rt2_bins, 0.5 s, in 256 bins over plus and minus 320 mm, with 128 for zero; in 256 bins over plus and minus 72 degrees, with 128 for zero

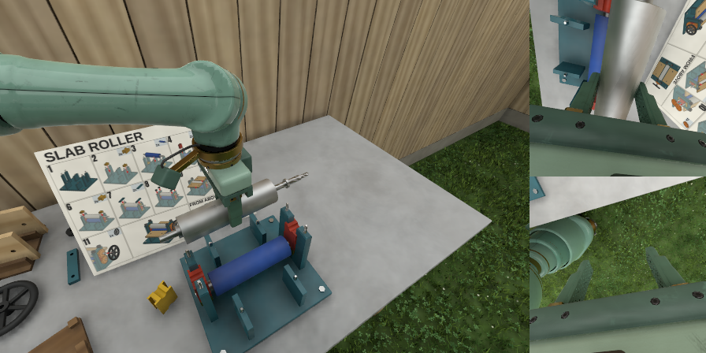R 321 -423 303, 1 1 -100, 39 -92 0, 76. L 441 30 224, 0 0 -100, 90 43 1, 49. Base. Head -6 43. Camera 154 -9 567, 73 -7 -68, -10 -100 0

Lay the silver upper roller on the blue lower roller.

0 128 128 128 128 128 128 80 117 120 120 128 128 127 164 128 128 128 128 128
